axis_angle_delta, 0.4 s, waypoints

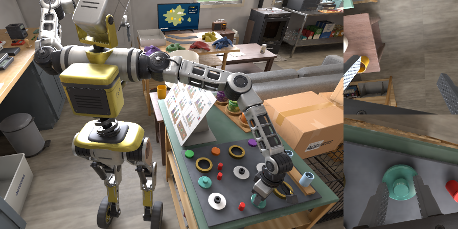R -227 -637 814, 0 0 -100, -71 71 0, 36. L 478 86 1156, 0 0 -100, 0 100 0, 110. Base. Camera -659 -343 1530, 78 8 -62, 11 -99 1

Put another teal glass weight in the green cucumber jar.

right position: 0.0 0.0 0.3; gripper: 0.0
base: 0.0 0.0 0.0
